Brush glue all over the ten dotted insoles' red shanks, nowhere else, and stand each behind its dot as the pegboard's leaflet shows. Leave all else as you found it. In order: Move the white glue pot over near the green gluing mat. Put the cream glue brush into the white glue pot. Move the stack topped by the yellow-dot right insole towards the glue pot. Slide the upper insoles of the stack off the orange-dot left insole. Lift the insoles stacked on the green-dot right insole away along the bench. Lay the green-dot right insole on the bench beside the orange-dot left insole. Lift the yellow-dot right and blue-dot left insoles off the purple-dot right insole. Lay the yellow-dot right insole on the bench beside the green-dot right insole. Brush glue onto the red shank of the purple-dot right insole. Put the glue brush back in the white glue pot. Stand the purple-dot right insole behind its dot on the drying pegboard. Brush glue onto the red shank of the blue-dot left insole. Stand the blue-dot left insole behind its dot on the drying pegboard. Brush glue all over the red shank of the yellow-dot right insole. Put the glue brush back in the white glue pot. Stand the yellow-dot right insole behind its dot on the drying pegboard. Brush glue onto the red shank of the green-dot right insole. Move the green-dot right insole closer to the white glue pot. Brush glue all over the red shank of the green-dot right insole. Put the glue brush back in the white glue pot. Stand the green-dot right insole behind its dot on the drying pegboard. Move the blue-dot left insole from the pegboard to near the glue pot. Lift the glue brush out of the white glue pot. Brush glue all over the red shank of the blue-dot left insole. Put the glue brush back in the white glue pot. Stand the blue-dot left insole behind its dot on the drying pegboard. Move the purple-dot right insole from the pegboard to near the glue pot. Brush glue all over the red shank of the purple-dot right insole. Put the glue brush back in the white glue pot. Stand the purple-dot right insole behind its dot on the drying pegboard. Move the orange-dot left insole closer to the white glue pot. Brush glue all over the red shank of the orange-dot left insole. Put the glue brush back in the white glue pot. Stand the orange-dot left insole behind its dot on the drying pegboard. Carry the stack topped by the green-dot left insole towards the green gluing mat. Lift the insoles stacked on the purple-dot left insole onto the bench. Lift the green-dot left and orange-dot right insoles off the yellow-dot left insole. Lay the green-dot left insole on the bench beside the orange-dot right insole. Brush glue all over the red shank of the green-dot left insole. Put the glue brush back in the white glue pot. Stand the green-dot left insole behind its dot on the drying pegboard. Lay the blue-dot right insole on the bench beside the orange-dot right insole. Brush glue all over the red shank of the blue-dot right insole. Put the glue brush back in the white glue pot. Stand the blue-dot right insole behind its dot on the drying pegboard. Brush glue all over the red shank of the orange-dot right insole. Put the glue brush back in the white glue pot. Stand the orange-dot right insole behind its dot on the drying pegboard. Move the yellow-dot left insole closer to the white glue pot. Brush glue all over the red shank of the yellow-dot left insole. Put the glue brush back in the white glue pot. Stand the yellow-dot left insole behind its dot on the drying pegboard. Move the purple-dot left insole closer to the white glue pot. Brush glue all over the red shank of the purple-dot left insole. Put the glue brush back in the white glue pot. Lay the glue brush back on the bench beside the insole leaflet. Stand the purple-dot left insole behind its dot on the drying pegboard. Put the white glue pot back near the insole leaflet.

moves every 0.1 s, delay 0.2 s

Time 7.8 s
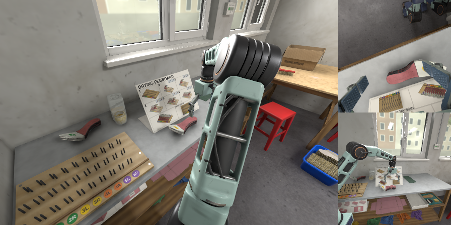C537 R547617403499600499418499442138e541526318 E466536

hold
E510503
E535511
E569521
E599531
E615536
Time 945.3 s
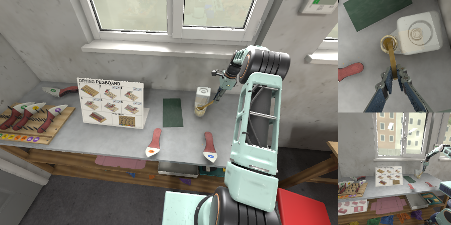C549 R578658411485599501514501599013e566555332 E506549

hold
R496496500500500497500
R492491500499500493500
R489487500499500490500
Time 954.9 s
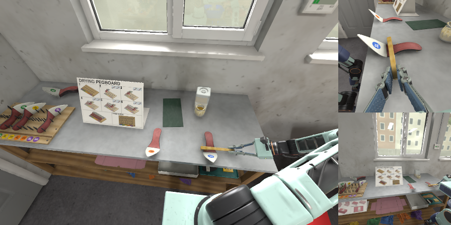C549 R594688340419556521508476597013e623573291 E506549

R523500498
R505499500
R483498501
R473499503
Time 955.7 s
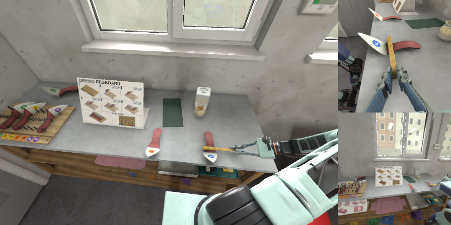C549 R596688339420556521508476597013e623572291 E506549

R521500498
R526500498500501499500
R523500497
R504498499500500500500
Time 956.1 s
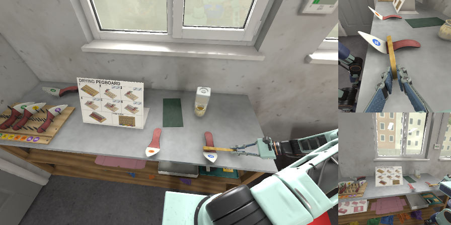C549 R598688339421557521508476597013e623573291 E506549

R484498502
R473499503
R474501502
R485501502
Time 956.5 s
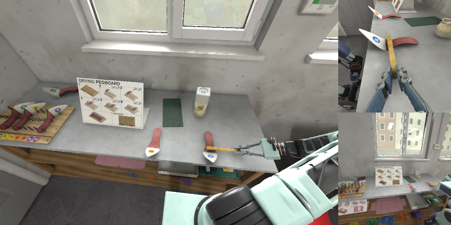C549 R600688339421557521508476597013e623573290 E506549

R499501501500500499500
R512500499
R521500497
R525500497
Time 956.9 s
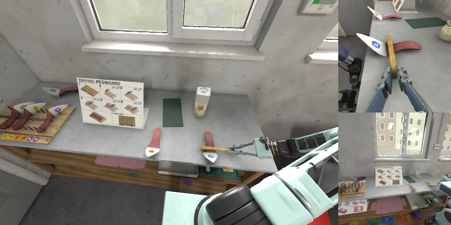C549 R594688340421558521508476597013e622570291 E506549

R523500498
R504499499
R483498501e499492498
R473499503
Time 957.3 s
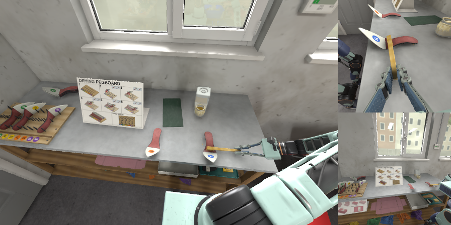C549 R604688339422558521508476597013e623574290 E506549

R475501503
R485501502500500500500
R498501500500500499500
R512501498
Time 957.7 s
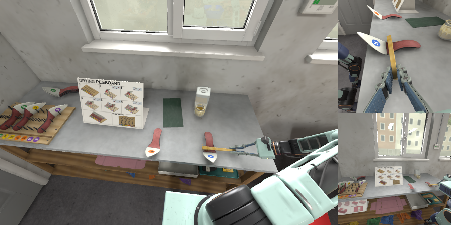C549 R595688340422559521508476597013e622570290 E506549

R522500498
R526500497
R522500497500501499500
R503499500
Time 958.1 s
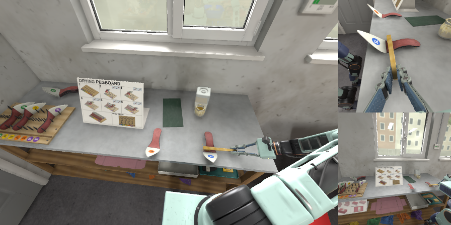C549 R599688339422559521508476597013e623571290 E506549

R483497502500500500500
R473498503
R475501503
R486502502
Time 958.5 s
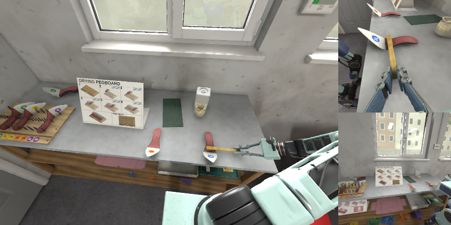C549 R600688339423560522508475597013e623571290 E506549

R499501500500500499500
R512500498
R521500498
R525500498
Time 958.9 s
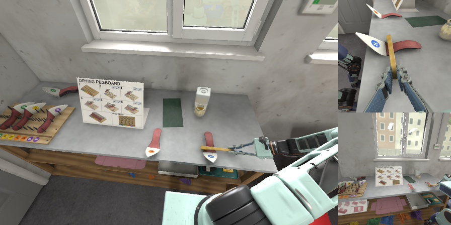C549 R594688340423560522508475597013e622569290 E506549

R523500497
R504499499
R483498502
R473498503
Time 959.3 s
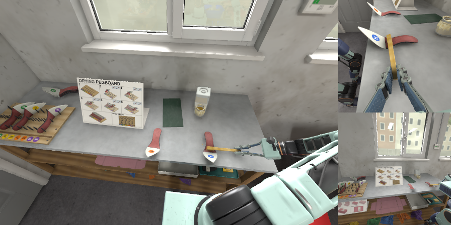C549 R604688339423560522508475597013e623572290 E506549

R475500502
R485502502499500500500
R498502501499500499500
R512501499
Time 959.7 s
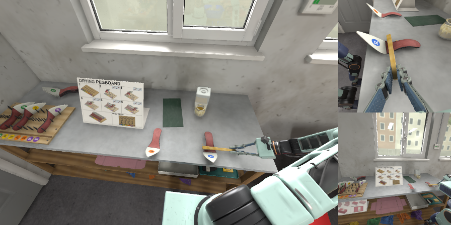C549 R595688339424561522508475597013e622568290 E506549

R521500497
R523500497500501500500
R522500498500501499500
R513500499
